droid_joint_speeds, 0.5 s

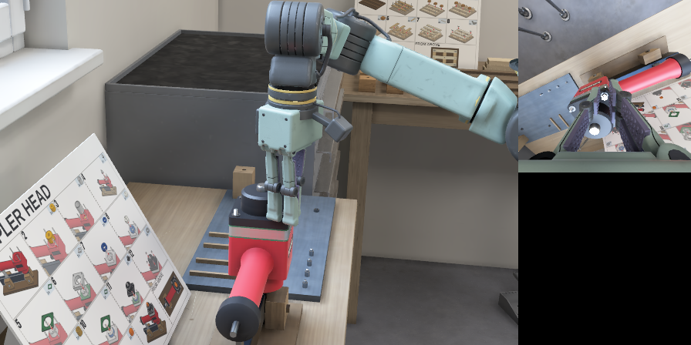R joints 28 108 -76 97 -70 101 -67, 676 200 201, 0 0 -100, 64 77 0, 15. Torso joints 601. Base. Camera 842 1219 628, -11 -93 -34, -99 11 3

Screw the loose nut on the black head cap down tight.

[0.01, -0.01, 0.01, 0.01, 0.00, 0.00, -0.05, 0.94, 0.000, 0.000, 0.000, 0.000]
